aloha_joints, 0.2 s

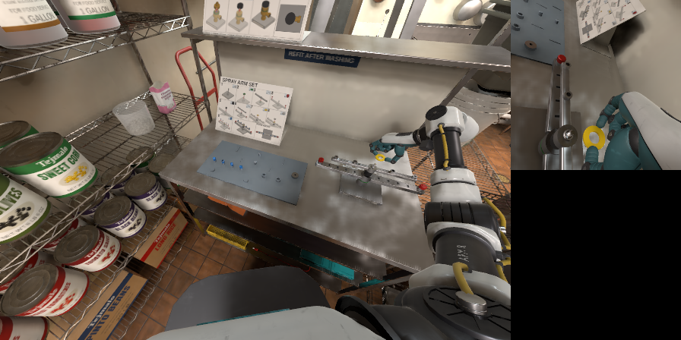R joints 39 53 62 70 -86 -50, 490 -576 1035, 0 0 -100, 87 50 0, 17, tips 17 24 107, 18 67 108, 6 45 65, -10 42 58, -22 41 53. Torso joints 425. Base. Camera 71 -17 1525, 65 -8 -76, -13 -99 0
[0.685, 0.930, 1.076, 1.227, -1.501, -0.865, 0.17, 0.017, 0.024, 0.107, 0.018, 0.067, 0.108, 0.006, 0.045, 0.065, -0.010, 0.042, 0.058, -0.022, 0.041, 0.053, 0.425, 0.000, 0.000, 0.000]

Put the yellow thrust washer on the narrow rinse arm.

[0.673, 0.929, 1.102, 1.242, -1.561, -0.805, 0.02, 0.017, 0.026, 0.105, 0.018, 0.063, 0.106, 0.006, 0.045, 0.065, -0.010, 0.041, 0.059, -0.022, 0.041, 0.052, 0.425, 0.000, 0.000, 0.000]
